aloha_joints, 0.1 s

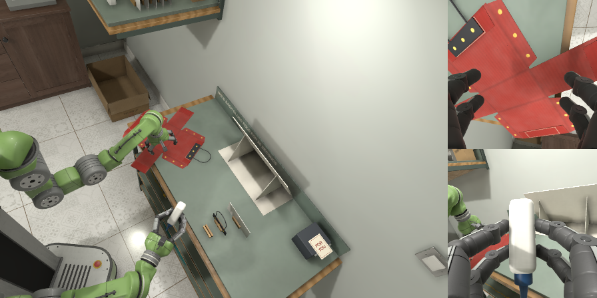R joints -12 -8 69 61 91 -75 69, 577 130 1108, 34 94 -3, 92 -34 -20, 25, tips 19 -20 146, 18 20 146, -18 21 146, -18 -20 147. L joints 40 1 77 45 46 -140 43, 456 548 932, 11 25 -96, -84 -50 -22, 99, tips 18 58 147, 18 -58 147, -18 -58 147, -18 58 147. Torso joints 618. Base. Camera 620 -268 2108, 9 58 -81, 99 5 15
[0.691, 0.022, 1.352, 0.777, 0.810, -2.443, 0.746, 0.79, 0.018, 0.058, 0.147, 0.018, -0.058, 0.147, -0.018, -0.058, 0.147, -0.018, 0.058, 0.147, -0.217, -0.136, 1.198, 1.063, 1.595, -1.317, 1.212, 0.20, 0.019, -0.020, 0.146, 0.018, 0.020, 0.146, -0.018, 0.021, 0.146, -0.018, -0.020, 0.147, 0.618, 0.000, 0.000, 0.000]

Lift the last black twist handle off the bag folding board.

[0.589, -0.143, 1.327, 1.027, 0.699, -2.391, 0.454, 0.79, 0.018, 0.058, 0.147, 0.018, -0.058, 0.147, -0.018, -0.058, 0.147, -0.018, 0.058, 0.147, -0.217, -0.136, 1.198, 1.063, 1.593, -1.317, 1.213, 0.08, 0.019, -0.009, 0.142, 0.019, 0.003, 0.140, -0.017, 0.004, 0.140, -0.018, -0.004, 0.141, 0.618, 0.000, 0.000, 0.000]
